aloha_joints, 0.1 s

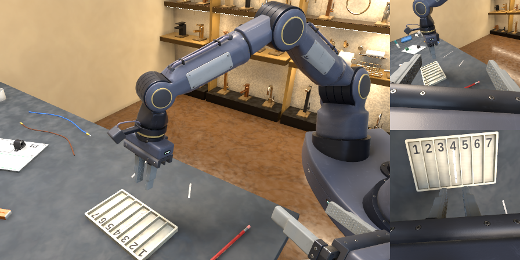R joints -33 64 -22 54 2 60 155, 636 22 963, 18 7 -98, 71 -70 8, 24. L joints 62 18 15 113 54 88 19, 368 279 1097, 38 -92 -9, -88 -34 -33, 110. Torso joints 540. Camera 565 585 1431, -8 -86 -51, -100 9 0
[1.087, 0.307, 0.270, 1.977, 0.946, 1.544, 0.330, 1.00, -0.569, 1.121, -0.393, 0.946, 0.028, 1.039, 2.705, 0.22, 0.540]

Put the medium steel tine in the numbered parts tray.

[1.086, 0.309, 0.270, 1.977, 0.946, 1.542, 0.330, 1.00, -0.640, 0.933, -0.400, 1.247, -0.011, 0.837, 2.726, 0.59, 0.541]
